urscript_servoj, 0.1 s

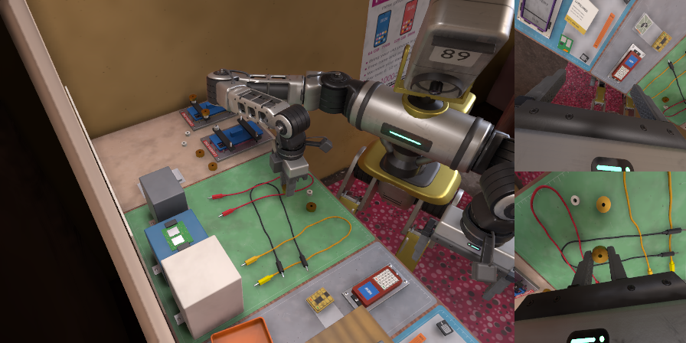R joints 89 59 -72 136 102 -102 -69, 295 -196 92, 0 0 -100, 54 84 0, 25. L joints 126 48 -97 106 -61 102 -121, 381 199 217, 0 0 -100, 0 -100 0, 110. Torso joints 281. Base. Camera 840 138 794, -55 -43 -71, -62 79 -1
servoj([1.5518, 1.0307, -1.2613, 2.3805, 1.7787, -1.7753, -1.2049]) # right
rq_move(197) # right
servoj([2.1993, 0.8454, -1.7009, 1.8574, -1.0717, 1.7789, -2.1038]) # left
rq_move(0) # left
set_torso([0.281])
set_base([0.000, 0.000, 0.0000])

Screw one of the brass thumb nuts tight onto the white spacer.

servoj([1.5401, 1.2702, -1.2536, 2.3946, 1.7754, -1.7726, -1.3704]) # right
rq_move(255) # right
servoj([2.1975, 0.8462, -1.7022, 1.8606, -1.0741, 1.7766, -2.1027]) # left
set_torso([0.282])
